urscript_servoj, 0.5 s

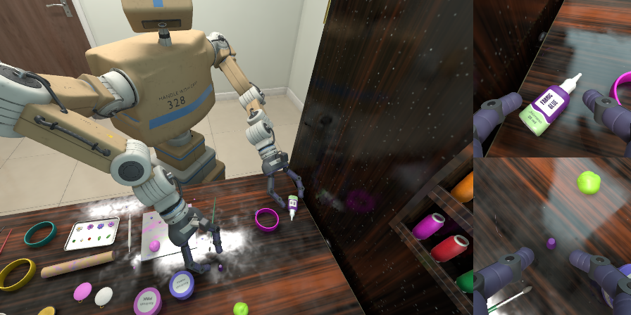R joints -38 135 16 115 -25 -14 -126, 503 -393 795, 57 1 -82, 1 -100 0, 33, tips 0 -26 146, 0 24 146. L joints 59 -10 -59 65 -11 -54 142, 601 -109 786, 75 -38 -55, -46 -89 0, 57, tips 0 37 146, 0 -37 147. Torso joints 333. Camera 667 -556 1349, -38 62 -68, 85 53 1
servoj([-0.6555, 2.3501, 0.2840, 2.0001, -0.4378, -0.2379, -2.2056]) # right
rq_move(188) # right
set_thumb([0.000, -0.026, 0.146]) # right
set_index([0.000, 0.024, 0.146]) # right
servoj([1.0287, -0.1731, -1.0231, 1.1333, -0.1881, -0.9382, 2.4799]) # left
rq_move(139) # left
set_thumb([0.000, 0.037, 0.146]) # left
set_index([0.000, -0.037, 0.147]) # left
set_torso([0.333])

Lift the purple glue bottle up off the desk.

servoj([-0.8078, 2.3598, 0.3671, 1.8971, -0.4238, -0.2534, -2.2361]) # right
rq_move(186) # right
set_index([0.000, 0.025, 0.147]) # right
servoj([1.0382, -0.2143, -1.0563, 0.9878, -0.1345, -0.8308, 2.4608]) # left
rq_move(159) # left
set_thumb([0.000, 0.032, 0.146]) # left
set_index([0.000, -0.032, 0.147]) # left
